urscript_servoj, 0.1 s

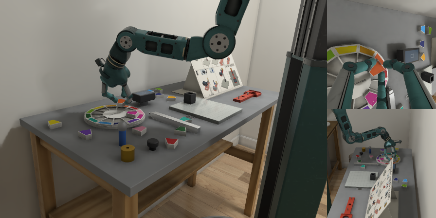R joints -4 7 89 -12 -63 150, 479 -67 54, -2 -52 -86, -89 -38 25, 25, tips 0 -24 153, 12 7 150, -22 12 153. Torso joints 775. Base. Camera 163 774 317, 18 -93 -32, -98 -20 5
servoj([-0.0728, 0.1247, 1.5554, -0.2140, -1.1018, 2.6142])
rq_move(212)
set_thumb([0.000, -0.024, 0.153])
set_index([0.012, 0.007, 0.150])
set_middle([-0.022, 0.012, 0.153])
set_torso([0.775])
set_base([0.000, 0.000, 0.0000])

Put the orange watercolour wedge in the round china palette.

servoj([-0.0721, 0.1238, 1.5224, -0.2021, -1.0712, 2.5999])
rq_move(237)
set_thumb([0.000, -0.016, 0.151])
set_index([0.011, 0.007, 0.150])
set_middle([-0.012, 0.007, 0.150])
